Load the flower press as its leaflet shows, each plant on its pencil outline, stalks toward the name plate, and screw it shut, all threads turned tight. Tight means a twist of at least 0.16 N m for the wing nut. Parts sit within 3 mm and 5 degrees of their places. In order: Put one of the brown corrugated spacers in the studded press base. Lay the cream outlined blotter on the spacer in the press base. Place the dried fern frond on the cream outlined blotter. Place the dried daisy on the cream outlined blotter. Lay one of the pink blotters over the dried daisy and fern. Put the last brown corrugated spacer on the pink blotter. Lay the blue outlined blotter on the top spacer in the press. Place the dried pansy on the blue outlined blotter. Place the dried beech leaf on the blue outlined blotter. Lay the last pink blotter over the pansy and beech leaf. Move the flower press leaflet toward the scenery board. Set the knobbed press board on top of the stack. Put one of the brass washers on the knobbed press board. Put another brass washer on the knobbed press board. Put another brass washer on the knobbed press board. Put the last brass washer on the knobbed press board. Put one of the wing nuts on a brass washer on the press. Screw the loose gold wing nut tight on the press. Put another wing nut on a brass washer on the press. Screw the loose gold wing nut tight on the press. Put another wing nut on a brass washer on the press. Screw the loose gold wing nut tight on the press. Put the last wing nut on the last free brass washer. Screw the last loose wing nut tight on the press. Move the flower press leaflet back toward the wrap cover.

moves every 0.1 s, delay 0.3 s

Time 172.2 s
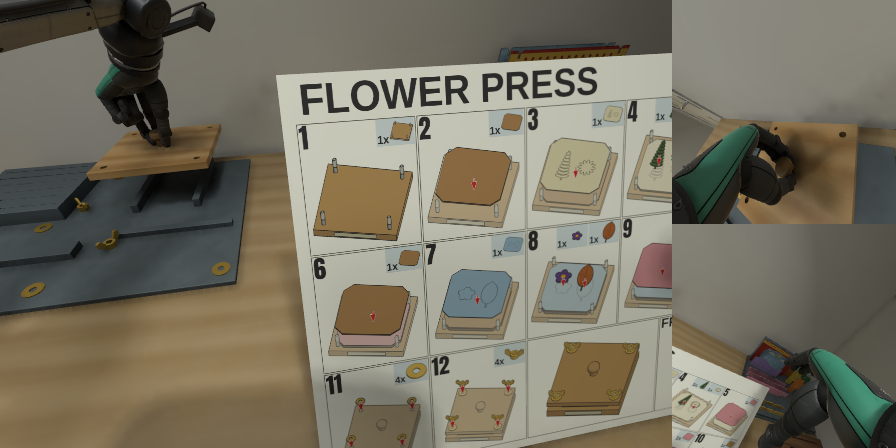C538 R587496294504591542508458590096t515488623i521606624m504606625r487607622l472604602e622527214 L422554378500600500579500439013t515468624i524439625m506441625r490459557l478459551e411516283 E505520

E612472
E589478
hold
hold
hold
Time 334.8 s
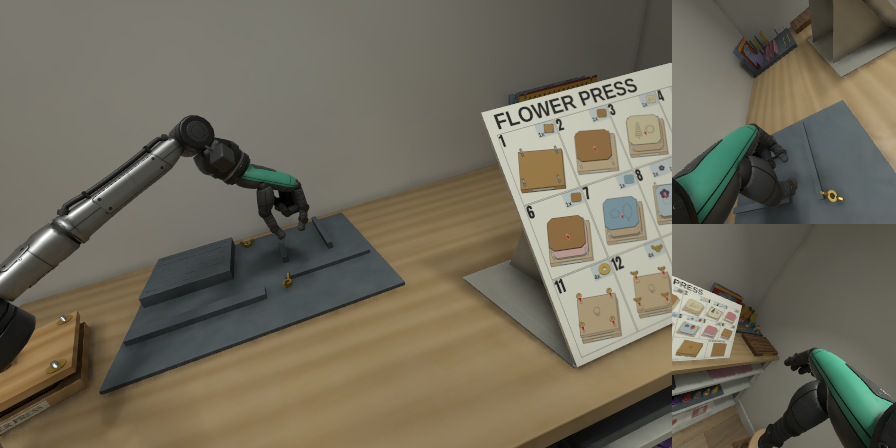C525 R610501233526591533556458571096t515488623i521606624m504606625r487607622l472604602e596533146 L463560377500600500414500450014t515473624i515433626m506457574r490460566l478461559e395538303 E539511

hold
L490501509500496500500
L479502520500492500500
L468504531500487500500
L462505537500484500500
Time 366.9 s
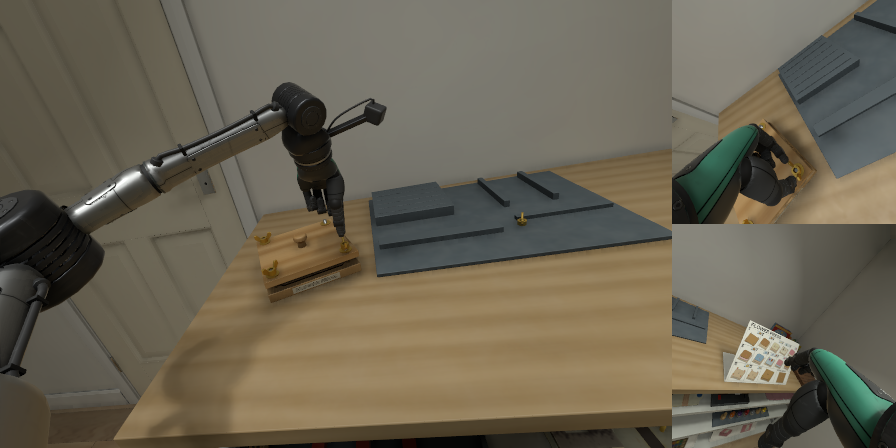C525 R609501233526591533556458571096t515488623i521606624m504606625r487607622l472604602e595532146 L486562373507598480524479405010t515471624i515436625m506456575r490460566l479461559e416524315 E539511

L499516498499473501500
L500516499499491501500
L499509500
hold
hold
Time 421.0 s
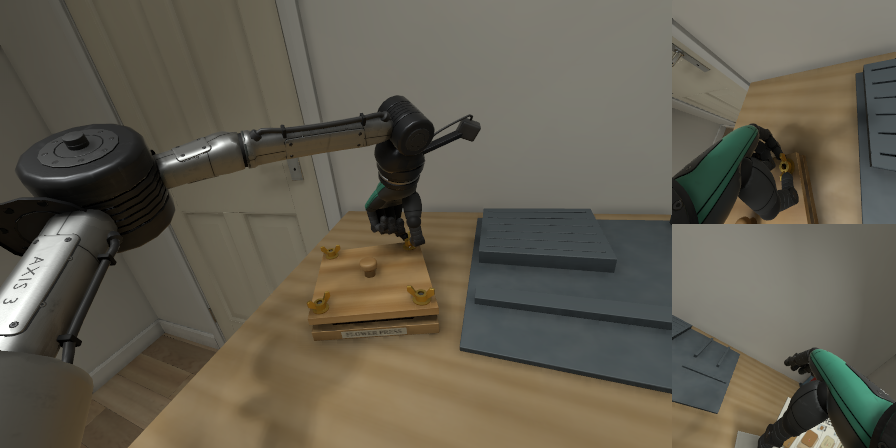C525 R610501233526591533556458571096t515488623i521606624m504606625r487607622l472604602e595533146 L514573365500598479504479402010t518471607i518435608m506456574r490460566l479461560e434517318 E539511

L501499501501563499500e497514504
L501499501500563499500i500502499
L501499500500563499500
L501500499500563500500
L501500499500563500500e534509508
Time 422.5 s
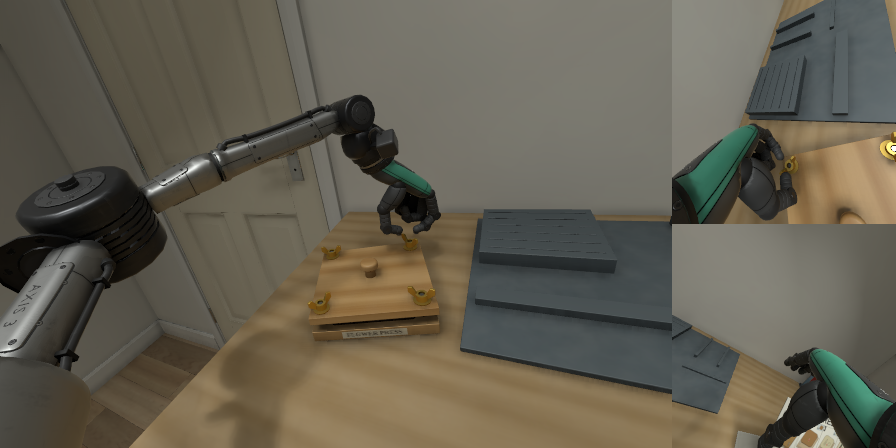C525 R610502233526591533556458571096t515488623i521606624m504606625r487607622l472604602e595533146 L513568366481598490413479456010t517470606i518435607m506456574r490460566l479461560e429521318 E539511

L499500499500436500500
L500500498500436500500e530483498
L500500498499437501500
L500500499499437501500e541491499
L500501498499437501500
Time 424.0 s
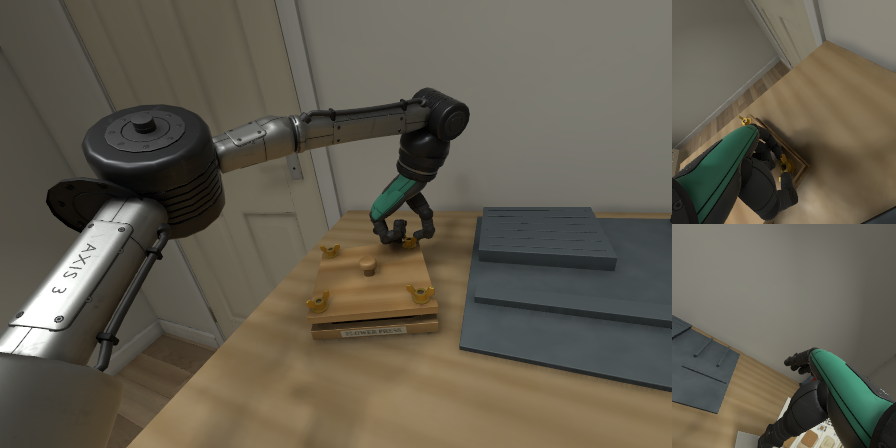C525 R609501233526591533556458571096t515488623i521606624m504606625r487607622l472604602e595532146 L514573365517598487577479440010t518471606i518435608m506456574r490460566l479461560e448512317 E539511

L500499500500564500500t498500500
L500499500500564500500e472513500
L500499500500563499500i500501500
L501498501501563499500
L501499501501563499500e495516504
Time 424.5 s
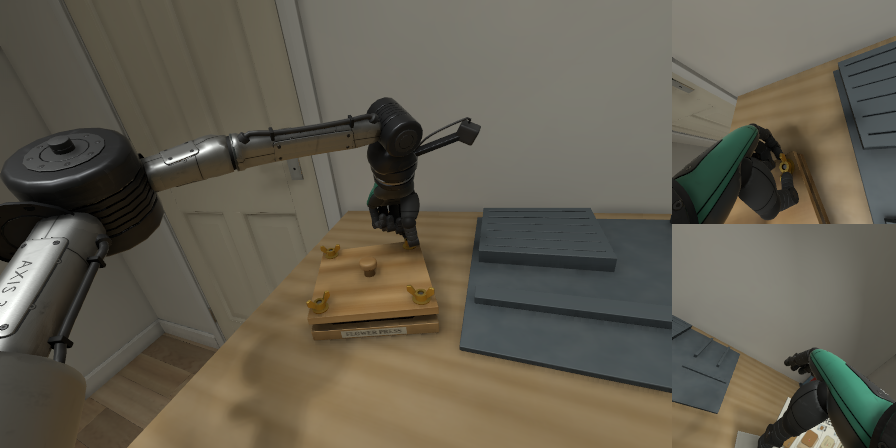C525 R609501233526591533556458571096t515488623i521606624m504606625r487607622l472604602e595532146 L513573365495598479483478404010t518471606i517435608m506456574r490460566l479461560e432517317 E539511

L501499500500564499500i500502499
L501499500500564499500
L501499500500564499500e524513508
L501499499500563499500t499500500
L501499498500559499500e537505506
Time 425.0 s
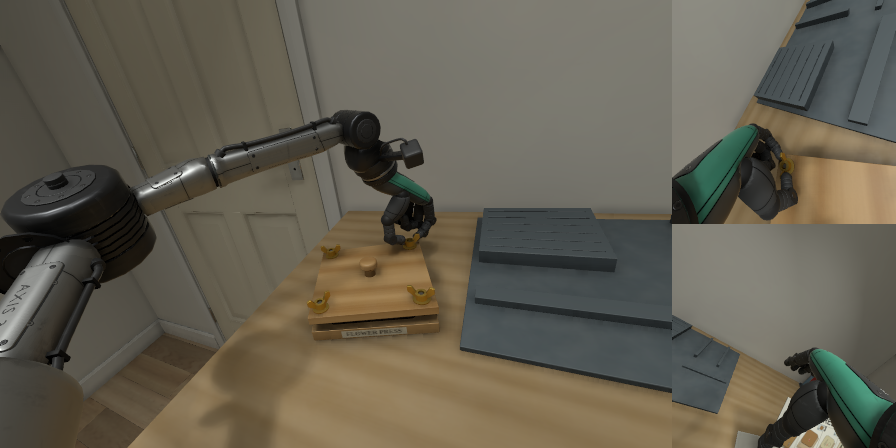C525 R609501233526591533556458571096t515488623i521606624m504606625r487607622l472604602e595533146 L513573366479598494407478470010t517471606i517435608m506456574r490460566l479461560e431525320 E539511

L501500498499539500500i500502499
L500500499500517500500
hold
L499499500
hold
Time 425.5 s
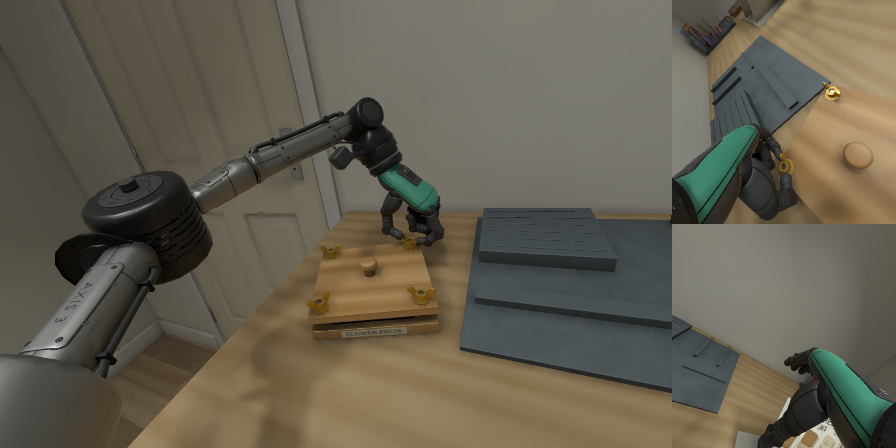C525 R609501233526591533556458571096t515488623i521606624m504606625r487607622l472604602e595532146 L514572366483598511418479553010t517471606i518436608m506456574r490460566l479461560e443527322 E539511

Lt501500500
L500497500500488500500
L499493501500466500500t501499500i500501500
L498489501500448500500e468489495
L498487500500441500500i500499501e469486492
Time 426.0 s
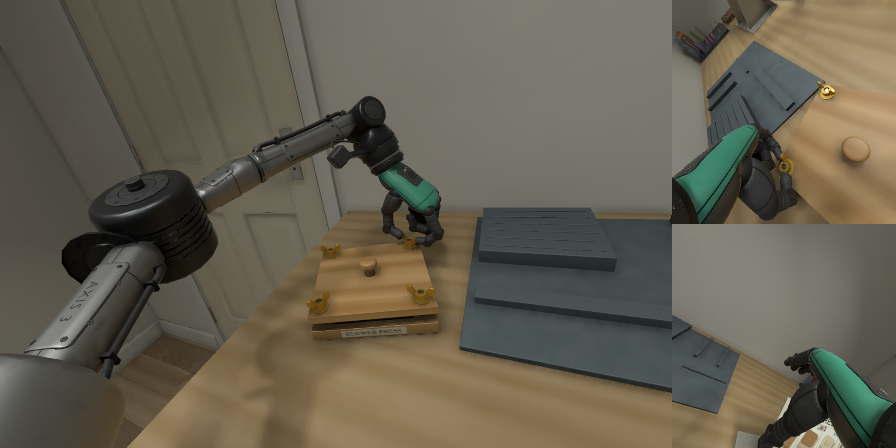C525 R609501233526591533556458571096t515488623i521606624m504606625r487607622l472604602e595532146 L514572366483598511418479553010t517471607i518436607m506456574r490460566l479461560e443527322 E539511

L499489500500440499500i500499500e473485491
L499493500500439499500e481486492
L499495500500439499500t500501500e489485493
L499498499499440499500e498484494
L500498499499440499500
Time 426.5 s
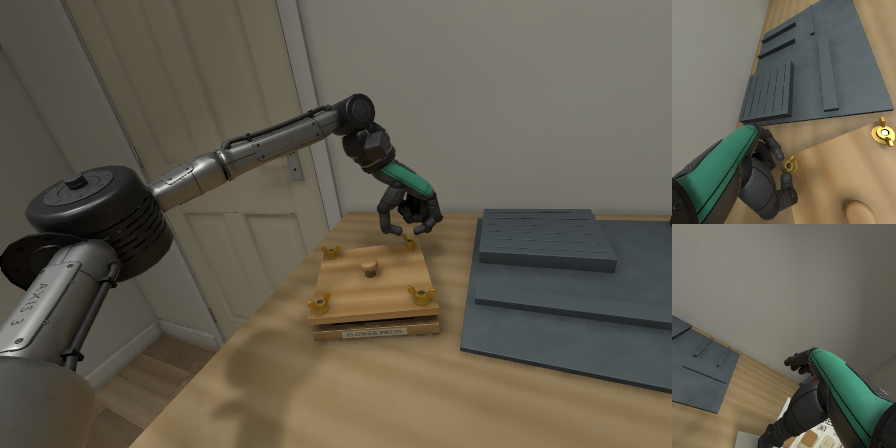C525 R610501233526591533556458571096t515488623i521606624m504606625r487607622l472604602e595533146 L513568366480598494407479469009t518470606i518436608m506456574r490460566l479461560e429521319 E539511

L499500499500440500500
L500499499500439501500
L499500499499439501500
L500500498499439500500
L500500498499440500500
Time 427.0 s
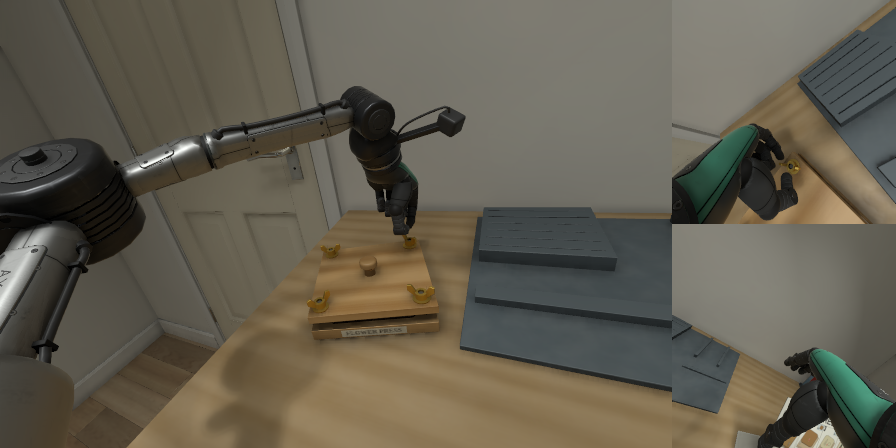C525 R609501233526591533556458571096t515488623i521606624m504606625r487607622l472604602e595532146 L513567365496598480479479404010t518471606i518435608m506456574r490460566l479461560e433514316 E539511

L501502498499440501500
L501503498499440501500e542501500
L501509498499452501500
L500515498499474501500
L499516499499504500500
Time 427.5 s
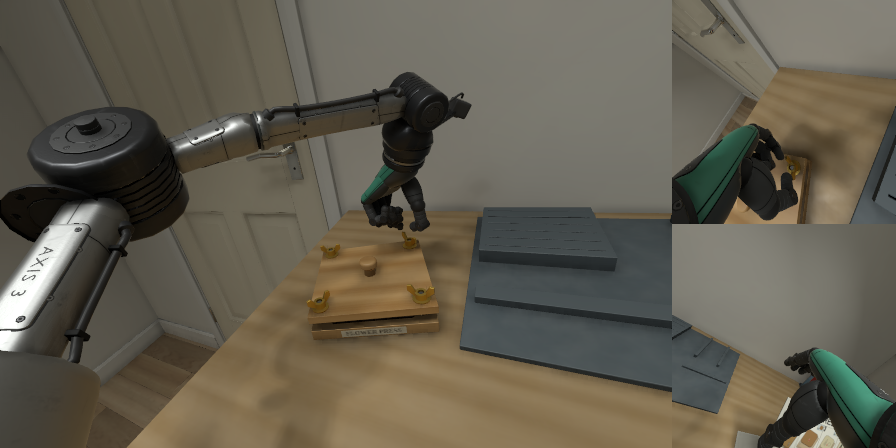C525 R609501233526591533556458571096t515488623i521606624m504606625r487607622l472604602e595532146 L514567365516598486572479434010t518471606i518435608m506456574r490460566l479461560e450512317 E539511

L500509501500533500500
L500501501500552500500e469498501
L499499500501560500500
L499499500501561500500t499499500e462501499
L500499501500561500500
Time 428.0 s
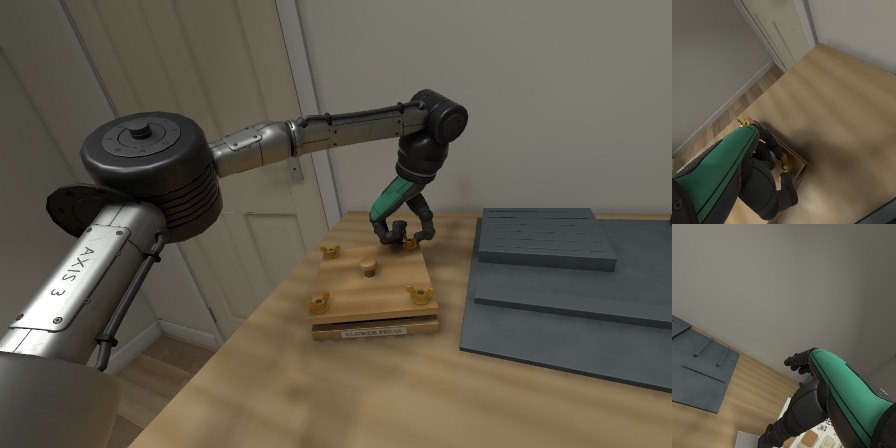C525 R610501233526591533556458571096t515488623i521606624m504606625r487607622l472604602e595533146 L514573365516598487575479437011t518471607i518435608m506456574r490460566l479461560e448514318 E539511

L501499501500560500500i500501500
L500499501500560499500e471514500
L500499501501560499500
L501498500501560499500
L501499500500560499500t499500499
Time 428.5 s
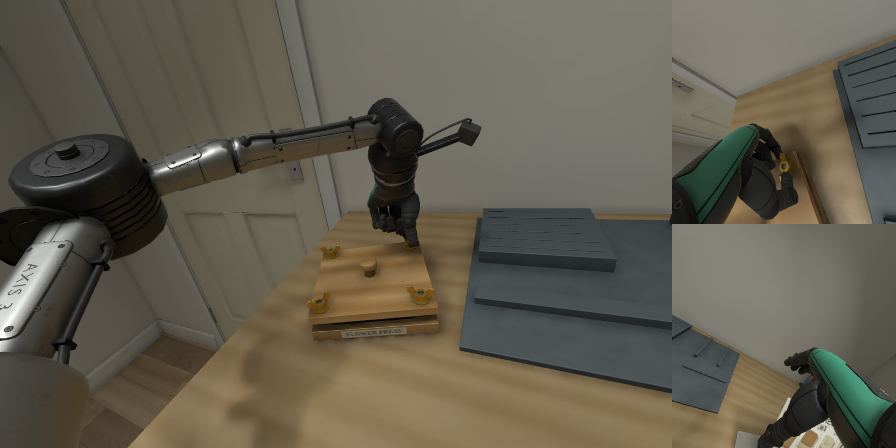C525 R609501233526591533556458571096t515488623i521606624m504606625r487607622l472604602e595533146 L514573365496598479484479404010t518471607i517435608m506456574r490460566l479461560e431518318 E539511

L501499500500561499500e503513504
L501500500500561499500i500502499
L501499500500560500500
L501499499500560500500e529509507
L501500499500561500500
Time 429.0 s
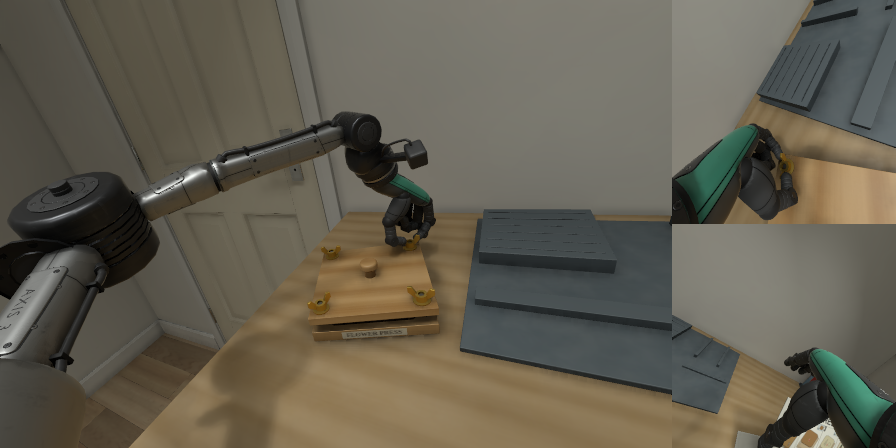C525 R610501233526591533556458571096t515488623i521606624m504606625r487607622l472604602e595533146 L514573366480598493409479465010t517471606i517435608m506456574r490460566l479461560e430525320 E539511

L501497499500536499500
L500494500500490500500e494495498
L498489501500453500500e471488494
L497488500500439500500e467487493
L498489500500437499500i500499500e474487492
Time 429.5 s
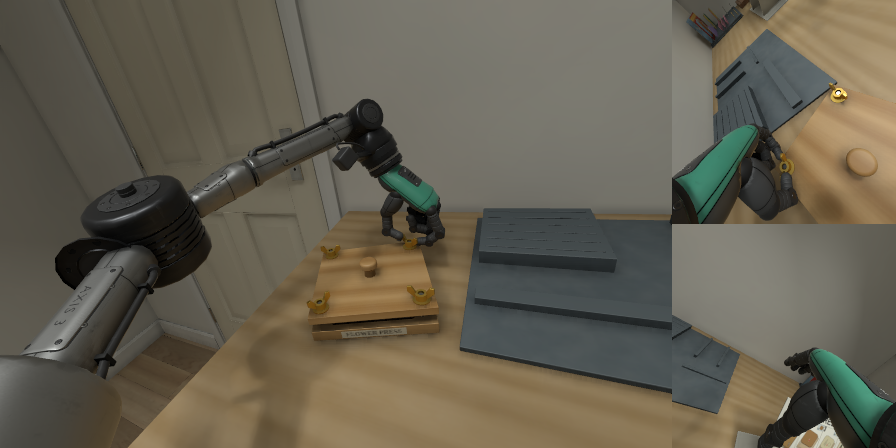C525 R609501233526591533556458571096t515488623i521606624m504606625r487607622l472604602e595533146 L514573366482598509412479543010t517471606i518436608m506456574r490460566l479461560e439527321 E539511

L499492500500437499500e482484492
L500495500500437499500
L500496499500437499500
L499500499499436500500e511484497
L499500499499436500500
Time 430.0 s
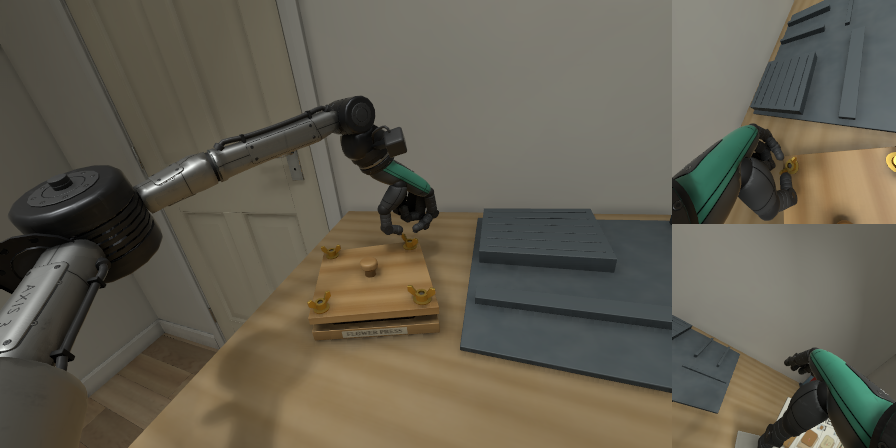C525 R610501233526591533556458571096t515488623i521606624m504606625r487607622l472604602e595532146 L513568366482598488418479446010t517471606i518435607m506456574r490460566l479461560e428520318 E539511

L499500499500437501500e527483498
L499500499500437501500
L500500499499437501500e539487498
L501500498499436500500
L500501497499436501500
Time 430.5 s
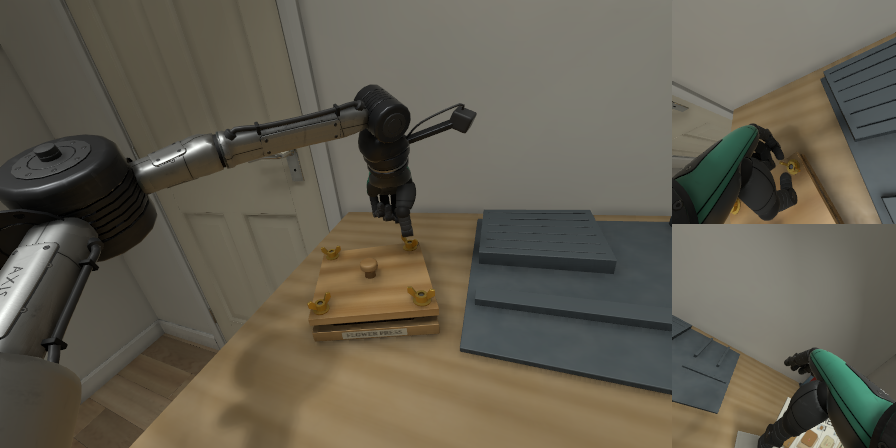C525 R609501233526591533556458571096t515488623i521606624m504606625r487607622l472604602e596533146 L514568365503598479509479403010t517471606i518435607m506456574r490460566l479461560e437513317 E539511

L500504497499437501500e542505500
L501509498499450501500e533508500
L501515499499473501500e518507500
L500516500e506508502
L500508500
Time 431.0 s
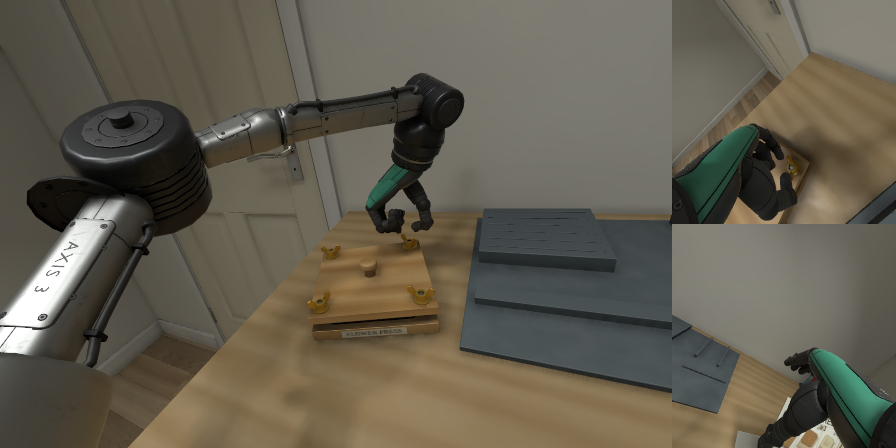C525 R610501233526591533556458571096t515488623i521606624m504606625r487607622l472604602e595533146 L514568365520598493590479462010t517471606i518435607m506456574r490460566l479461560e456513316 E539511

hold
hold
hold
L499500500500520500500
L499500501500540500500
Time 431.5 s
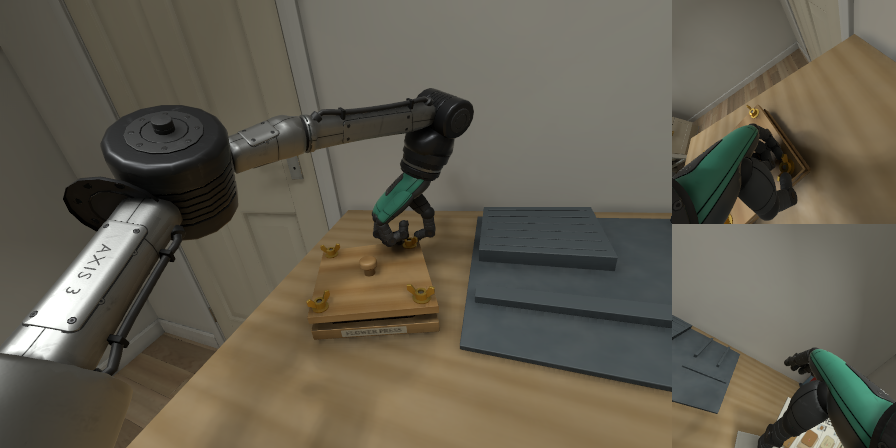C525 R609501233526591533556458571096t515488623i521606624m504606625r487607622l472604602e595532146 L514573365520598495595479475010t517471606i518435607m506456574r490460566l479461560e457514316 E539511

L499499500500552500500e468495501
L499498500501553500500
L499499500504554502500t500500501e466497499
L499499500507554503500i500501500
L500499500510554502500e461510500
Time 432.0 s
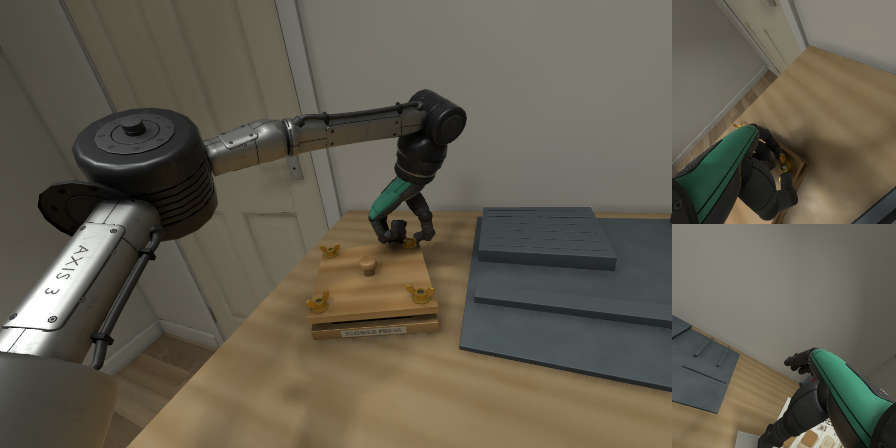C525 R609501233526591533556458571096t515488623i521606624m504606625r487607622l472604602e595532146 L514573365514598485570479431010t518471606i518435608m506456574r490460566l479461560e446513317 E539511

L500499500511548501500
L499502500511521500500i500501500
L499504499510494500500
L500504499506486499500
L500502500503492500500t499499500
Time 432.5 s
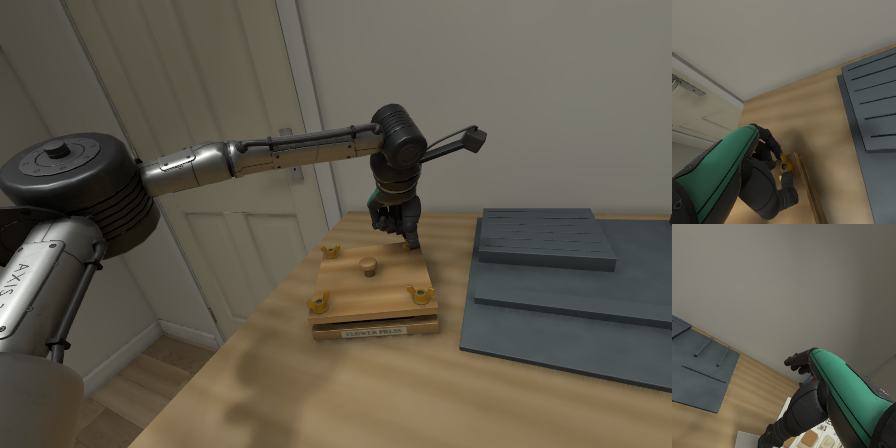C525 R609501233526591533556458571096t515488623i521606624m504606625r487607622l472604602e595532146 L514573366499600493493492401010t518471607i518435608m506456574r490460566l479461560e431516317 E539511

Lt499500500
L499500500
hold
Lt500500499i500505500
hold
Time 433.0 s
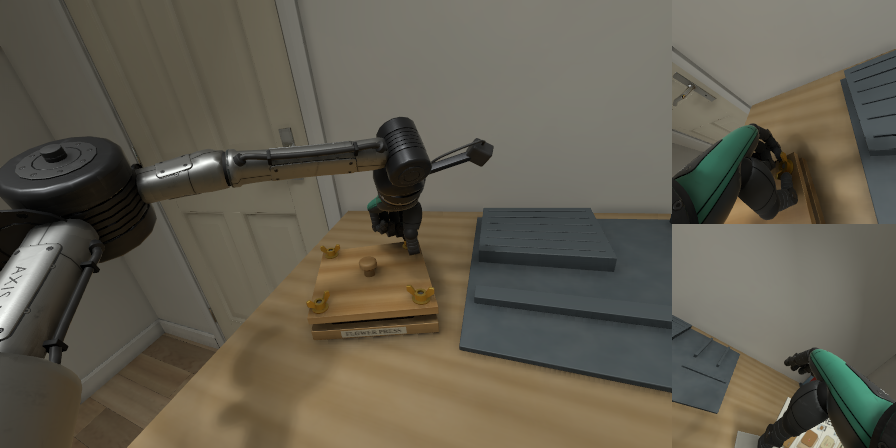C525 R609501233526591533556458571096t515488623i521606624m504606625r487607622l472604602e595532146 L513574366500600500506500400010t517471607i518436608m506456574r490460566l479461560e433516317 E539511

Li500505500
Li500503500
Lt501492497i502507496m500500499r500499499l500500499
Lt501487495i502511493m500500497r500500497l501500497
L500500500500513500500t501490496i502509494
L500499500500536500500t501490496i502511494m500500497r500500497
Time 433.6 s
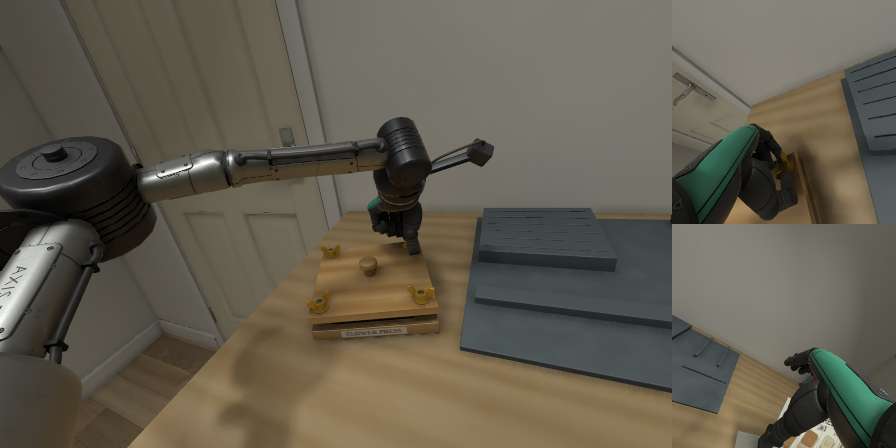C525 R609501233526591533556458571096t515488623i521606624m504606625r487607622l472604602e595533146 L513574366500600500506500400008t517471606i518440609m506456574r490460566l479461560e433516317 E539511

L500499500500548500500t501489495i503512493m500500497r500500497l501500497
L500498500500543499500t501487493i503515491m500500497e470514495
L501499500500535499500t500485492i503517489m500500497r500500497
L501499500501531499500t498483490i501518487m500500497r500499497l500500498
L500498500501531500500t498482490i503519487m500500497l500500498
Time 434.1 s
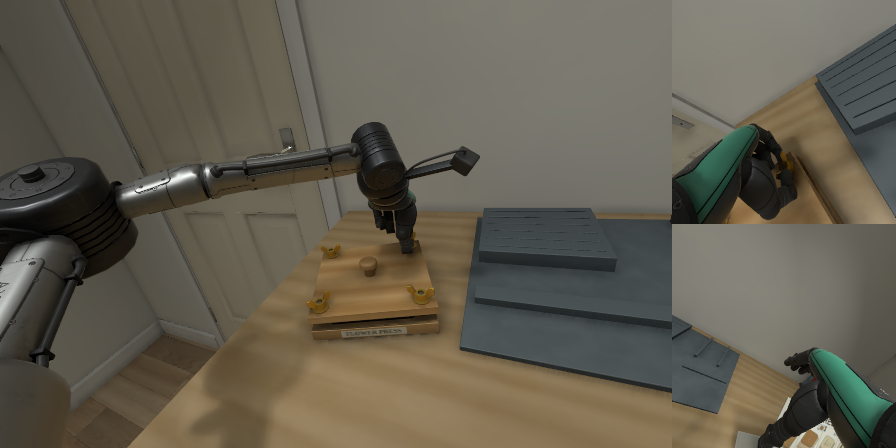C525 R609501233526591533556458571096t515488623i521606624m504606625r487607622l472604602e596533146 L513575366499600500462500408003t520467606i521441608m506456569r490460561l479461556e422522316 E539511

L500498500500531500500t498480489i505522486m500500497r500499498l500499498
L500498500500525500500m500500497r500499498
hold
Lt496479487i505523484m500499498r499499499l500499499
hold
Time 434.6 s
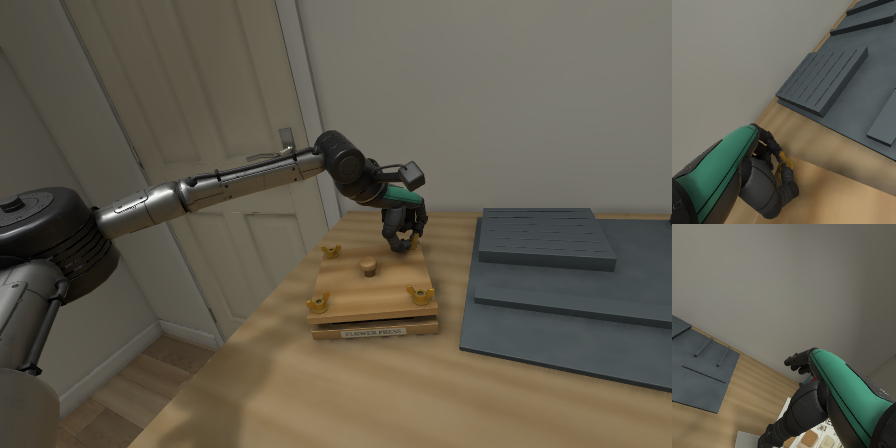C525 R609501233526591533556458571096t515488623i521606624m504606625r487607622l472604602e595533146 L514574366500600500420500440002t522466606i518441608m506456565r490459558l479460553e418526316 E539511

hold
L500500499500502500500r500499499l500499499
L500500499500500500500t496484490i504518488
L499500499499489500500t498494497i501507497e502493499
L499499499499478500500t500501500i500499500r500501501l500501501
L499498499500474500500t500502500
L499496500500477500500t501502500i500498500
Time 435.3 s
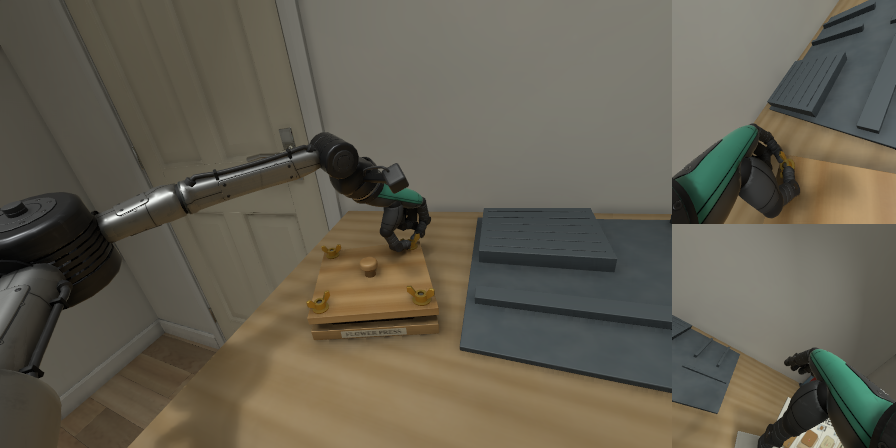C525 R609501233526591533556458571096t515488623i521606624m504606625r487607622l472604602e595533146 L514574366500600500418501443002t524465606i518441609m506455562r490458556l478458551e418526316 E539511

L499490500500484500500t501503501i500498500
L500484500500491500500t499505500i499494499m500501502r500500501l501500501
L500479499500496500500t496506501i499493499m500501506r500501504l500500503
L500478499t495504500i499495499m500501508l501501503
L500484500t496501499i500499499m500501507r500499505
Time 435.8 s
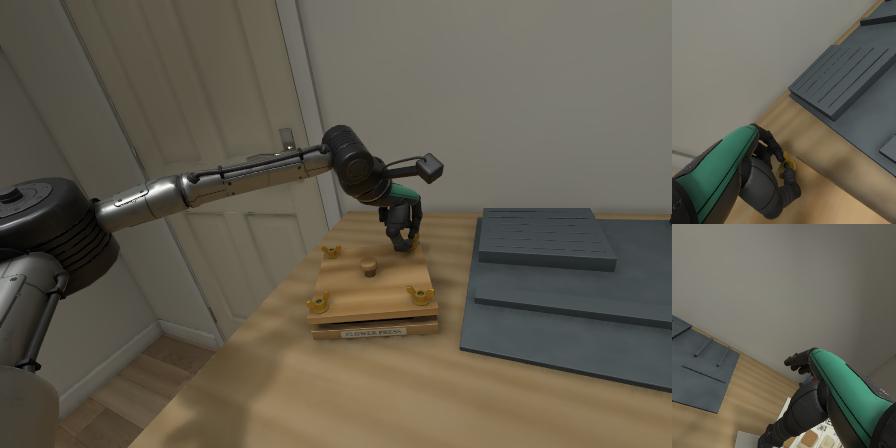C525 R609501233526591533556458571096t515488623i521606624m504606625r487607622l472604602e595533146 L513572366500600500444500417007t524469607i518438609m506455562r490459557l478459552e420522315 E539511

Lt497500499m500500506r500500505l501502503
hold
Lr500501503l501501503
Lm500500501
Lr500500501l500500501 B501497499
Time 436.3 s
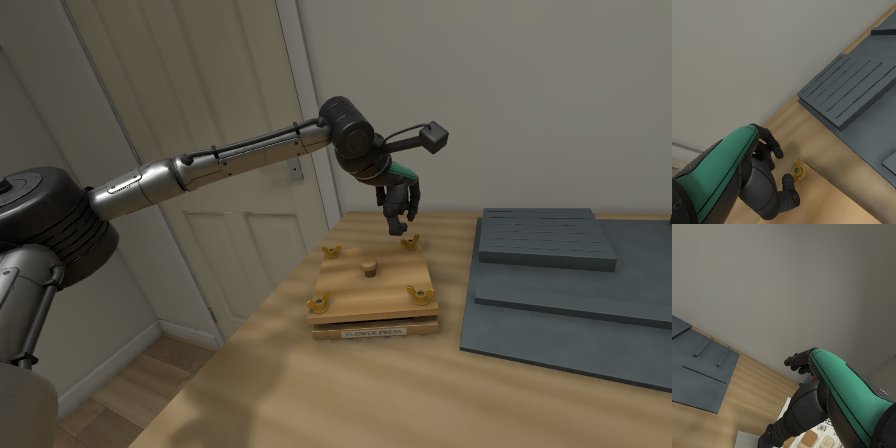C525 R609501233526591533556458571096t515488623i521606624m504606625r487607622l472604602e595533146 L514565366500600500445500416013t518473606i517433608m506457572r490459564l479461556e420520315 E539511

Ll500499501 B503488494
B505473486
B506459478
B508447472
B509440468
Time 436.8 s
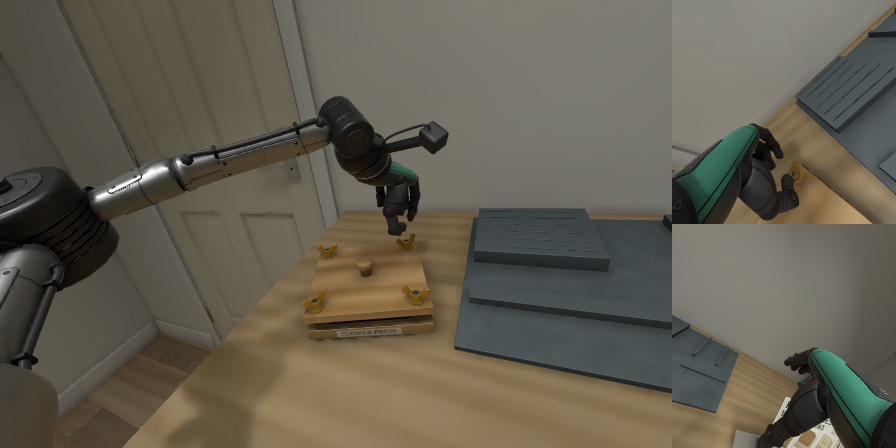C525 R609500233527591532556458572096t515488623i521606624m504606625r487607622l472604602e597532145 L514565366501600499445500416013t518473606i517433608m506457574r490460566l479461559e422520314 E539511

B510435466
B510435466
B509439468
B508447472
B507457477
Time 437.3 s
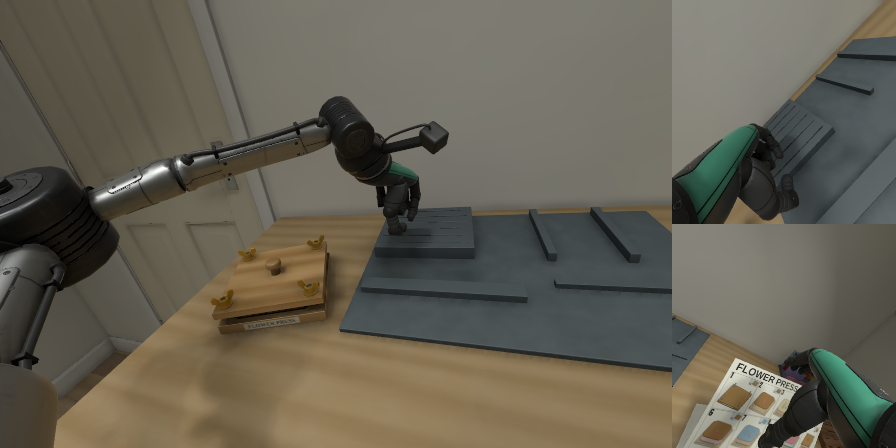C525 R609501233526591533556458571096t515488623i521606624m504606625r487607622l472604602e595533146 L514565366500600500445500416013t518473606i517433608m506457574r490460566l479461559e420520315 E539511

B505471484
B502485492
B503490495
B508483491
B514470482
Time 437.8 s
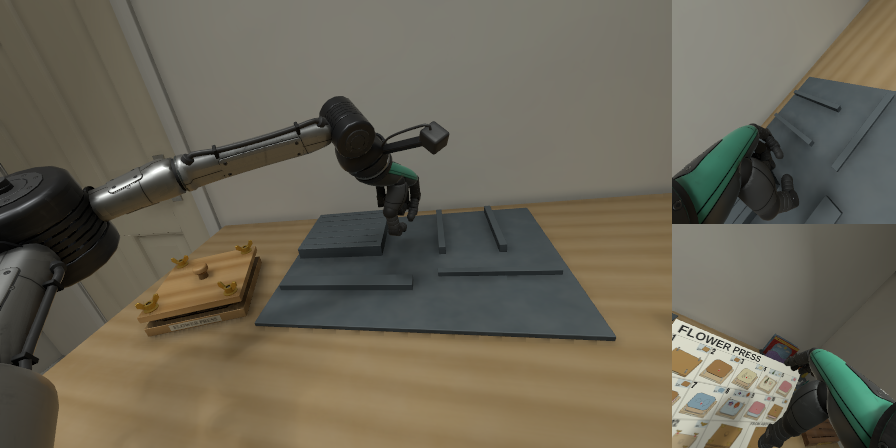C525 R610502233526591533556458571096t515488623i521606624m504606625r487607622l472604602e594533146 L513565366500600500445500416013t518473606i517433608m506457574r490460566l479461559e419520316 E539511

B519458475
B522448470
B525442467
B525440465
B525442466
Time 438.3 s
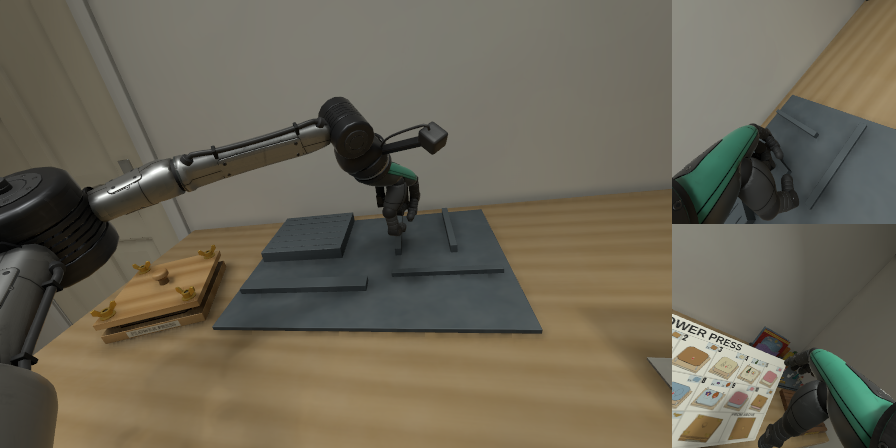C525 R610501233526591533556458571096t515488623i521606624m504606625r487607622l472604602e595532146 L514565366500600500445500416013t518473606i517433608m506457574r490460566l479461559e420520315 E539511

B523446469
B520454473
B515465480
B509479488
hold
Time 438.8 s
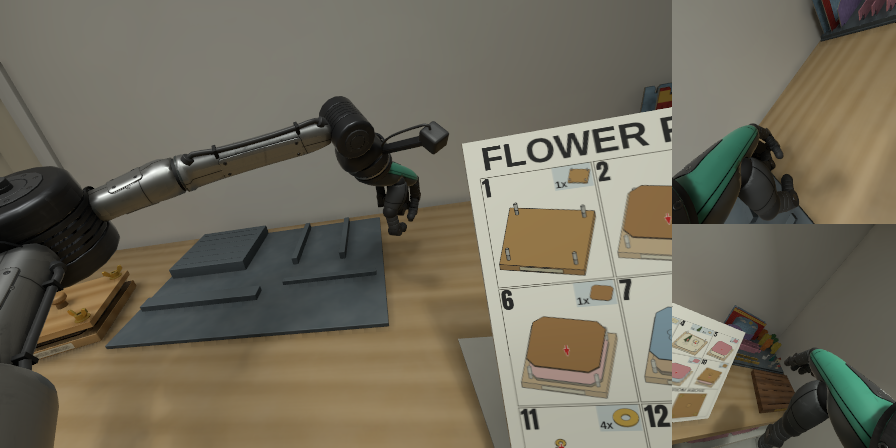C525 R609502233526591533556458571096t515488623i521606624m504606625r487607622l472604602e594532146 L513565366500600500445500416013t518473606i517433608m506457574r490460566l479461559e419520315 E539511

hold
hold
hold
hold
hold
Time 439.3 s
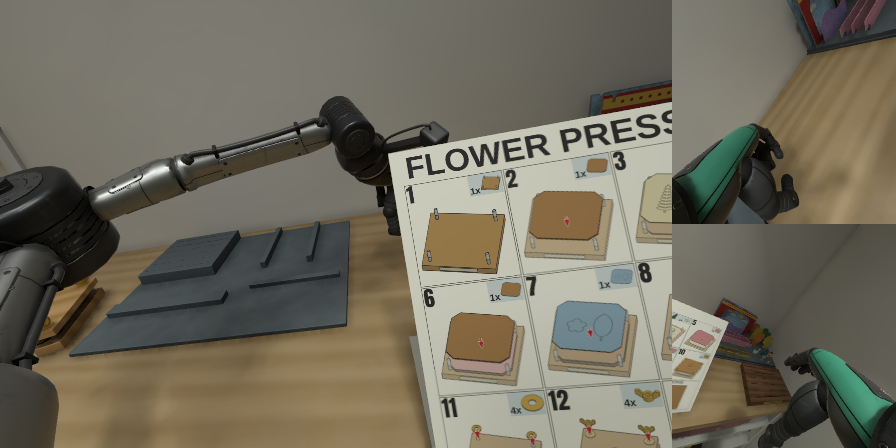C525 R609501233526591533556458571096t515488623i521606624m504606625r487607622l472604602e596533146 L514565366500600500445500416013t518473606i517433608m506457574r490460566l479461559e421520315 E539511

hold
hold
hold
hold
hold
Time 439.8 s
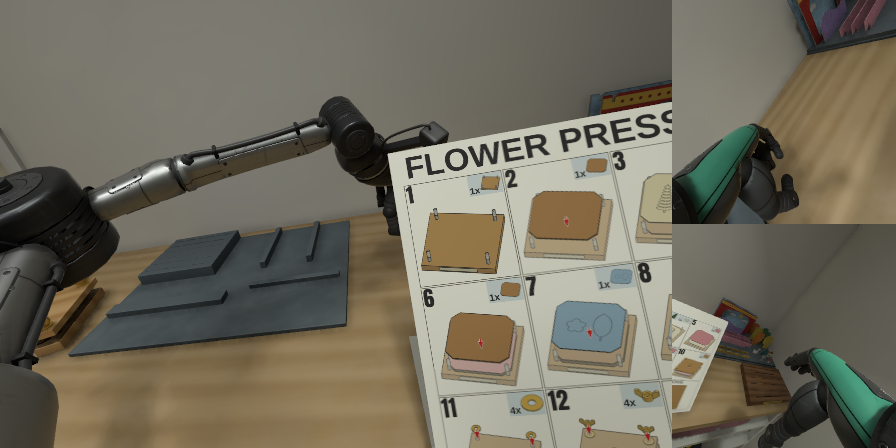C525 R609501233526591533556458571096t515488623i521606624m504606625r487607622l472604602e596533146 L514565366500600500445500416013t518473606i517433608m506457574r490460566l479461559e420520315 E539511

Lt500501503i500497504m500500503
Lt500510512i499487513m499497518r500501509l500500502
Lt502524517i500473517m498478541r498493535l501502520
Lt498533514i502470512m498456545r495462554l498483544
Lt498528506i505476503m499446533r496438545l493449545
Lm500458513r497446523l490437524
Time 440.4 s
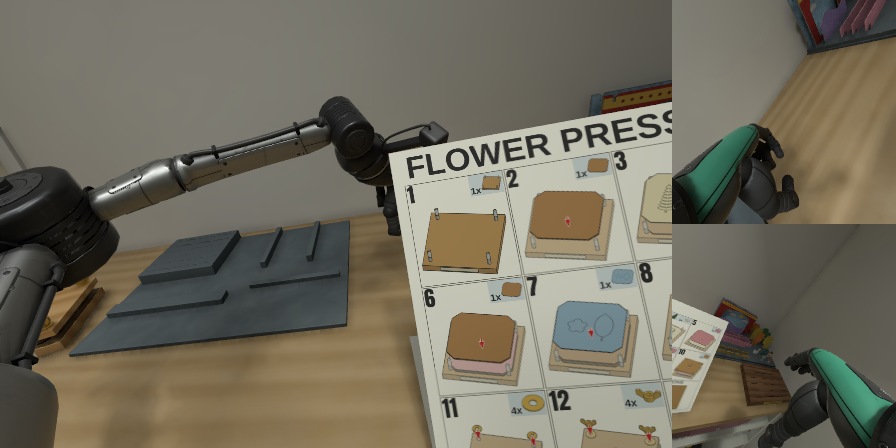C525 R609501233526591533556458571096t515488623i521606624m504606625r487607622l472604602e595533146 L514565366500600500445500416023t518478614i516425617m506456585r490461571l479461561e420520315 E539511

Lt498507498i502495499m500476502r502470503l495455502
Lt499503499m500489499r502486498l500479494
Li500499500l501491495
L501497498499499500500t500493501i500507501m500503499r501499498l501506503
L505488493496498498500t500487501i500512501m500510500r500508499l500510505
